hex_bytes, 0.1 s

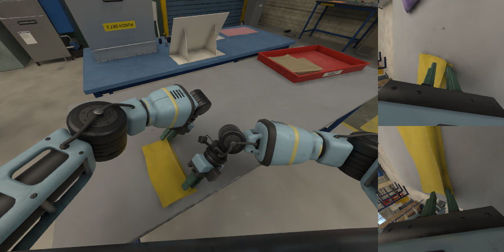R 0 461 152, -57 73 -37, 66 68 33, 24. L -97 460 346, -63 76 -18, 69 65 34, 24. Base. Head -3 48. Camera 488, 0 74 67, 100 0 0

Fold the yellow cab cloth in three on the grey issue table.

7FA8027F4800800800C8E7FC80D7EC7D87F280AC8F800800800800800
